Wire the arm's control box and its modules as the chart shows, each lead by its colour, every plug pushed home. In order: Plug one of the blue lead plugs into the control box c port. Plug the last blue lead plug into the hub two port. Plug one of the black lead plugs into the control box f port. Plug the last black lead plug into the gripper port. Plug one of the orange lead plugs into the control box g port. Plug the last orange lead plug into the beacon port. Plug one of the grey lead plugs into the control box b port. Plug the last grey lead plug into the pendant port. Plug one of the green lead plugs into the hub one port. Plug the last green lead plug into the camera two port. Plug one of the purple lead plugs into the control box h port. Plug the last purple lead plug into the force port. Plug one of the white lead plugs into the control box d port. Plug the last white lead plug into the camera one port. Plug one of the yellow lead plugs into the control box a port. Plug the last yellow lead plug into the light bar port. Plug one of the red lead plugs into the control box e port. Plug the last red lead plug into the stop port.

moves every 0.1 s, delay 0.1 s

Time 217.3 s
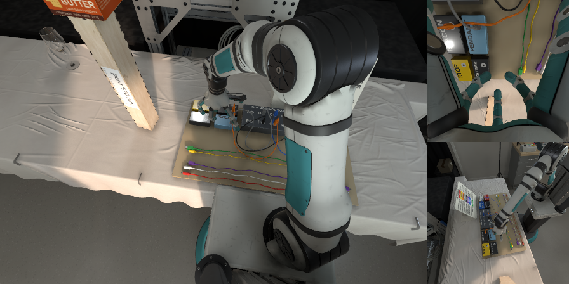C563 R499672371502600500411502455117t500382627i612464629m513518646r465547646l479493646e530544300

R453519465499501499500
R459532469
R468544476
R477547482500501501500
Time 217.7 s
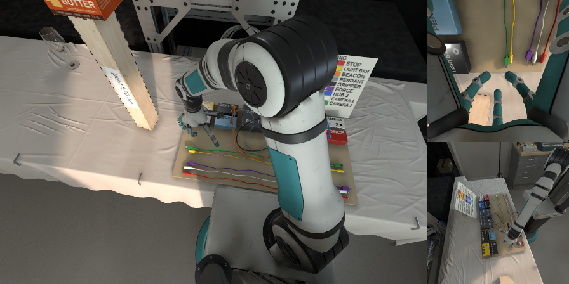C562 R478685356504600499410504456117t500382627i612464629m513518647r465547646l478493647e517548299

R486537488
R492522493
R497509496
R500503498
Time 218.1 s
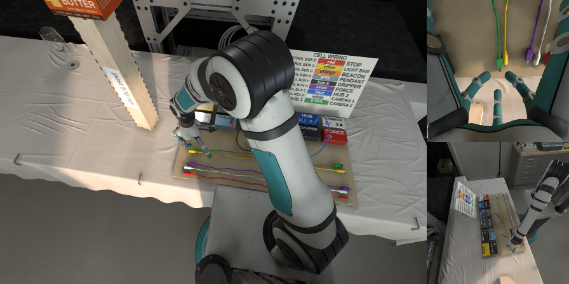C563 R474696353504600499410503457117t500382627i612464629m513518647r465547646l478493647e511553302

hold
hold
Rr494509500
hold
Rr494508500
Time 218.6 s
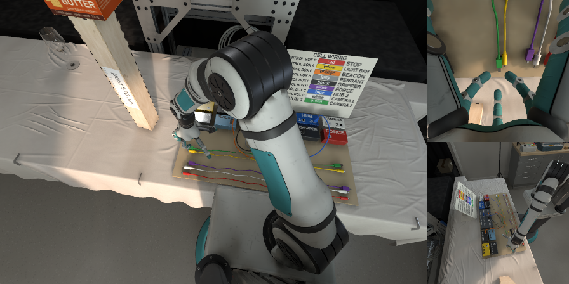C563 R474696353503600499410503457120t500382627i612464629m513518647r462552647l478493647e511554303

Rr496506500
Rr497505500
Rr497504500
Rr497504500
